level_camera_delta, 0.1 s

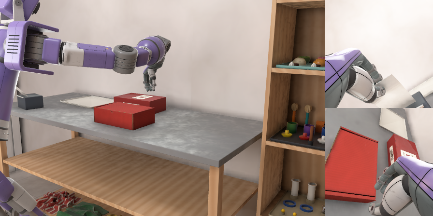R -53 248 1582, 9 98 -14, -53 17 83, 30, tips 16 25 124, 21 69 125, 4 69 125, -12 70 121. L -872 285 1907, 61 53 58, -39 85 -37, 0, tips 15 -42 123, 21 -53 125, 4 -54 125, -12 -51 120. Base. Camera 433, 0 21 98, 100 -1 0

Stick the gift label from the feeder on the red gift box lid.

R500500500500500500499t500500500i500500500m500500500r500500500 L511464488500500500501t502491496i500507497m501502499r500500500 B500500500
